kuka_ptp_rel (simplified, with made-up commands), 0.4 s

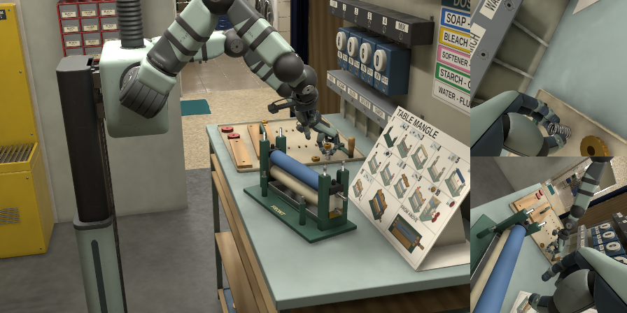R joints 144 5 -28 108 -60 -22 -78, 480 -213 1108, 23 0 -97, 16 99 4, 13, tips 13 22 104, 13 57 105, 5 37 62, -8 34 55. L joints 102 -6 -4 63 -5 0 -9, 670 160 894, 4 10 -99, -97 26 -2, 12, tips 13 -27 104, 20 -51 105, 5 -50 104, -8 -34 53. Torso joints 816. Base. Camera 76 -1542 1605, 15 92 -38, 98 -17 -3

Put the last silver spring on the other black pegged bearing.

R: PTP_REL {A1 0.03, A2 -0.04, A3 0.01, A4 0.05, A5 0.01, A6 0.02, A7 0.00}
R: GRIP(13.0)
L: PTP_REL {A1 10.60, A2 0.45, A3 0.09, A4 8.55, A5 -2.31, A6 -2.15, A7 -0.94}
L: GRIP(0.0)
L: SET_ring({ring_x 0.0, ring_y -0.1, ring_z -3.0})
